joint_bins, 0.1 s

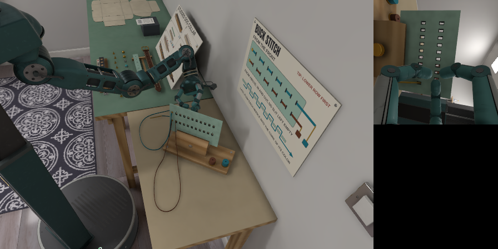R joints 24 51 60 -49 -110 119, 419 -368 189, -81 -55 -18, -40 31 87, 16, tips 0 -16 136, 14 8 137, -14 8 136. Torso joints 581. Base. Camera -194 -753 889, 56 37 -74, 59 -81 4

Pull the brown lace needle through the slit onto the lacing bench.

127 130 114 130 129 150 28 128 128 128 128 128 128 128 128 128 128 128 128 128
